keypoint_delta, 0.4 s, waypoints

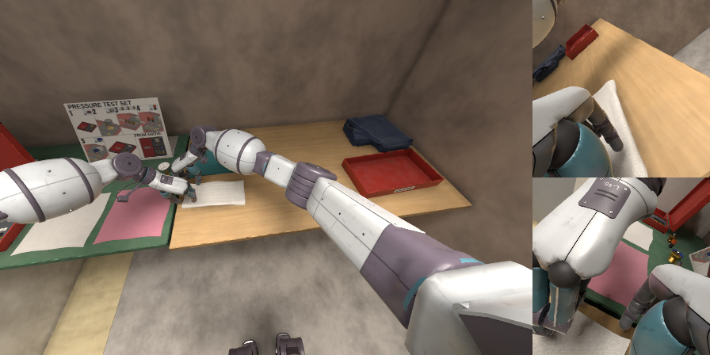R -348 653 514, -1 100 -9, -99 -2 -12, 26, tips 21 26 153, 22 91 155, 9 54 93. L -345 657 421, 1 100 10, -99 2 -11, 26, tips 21 -26 153, 22 -90 154, 9 -54 93. Base. Camera 698, 0 77 64, 100 0 0

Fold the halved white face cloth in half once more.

R500504500495501500504501501t500500500i500500500m500500500 L500505499504499501495499500t500500500i500501500m500500500 B500500500
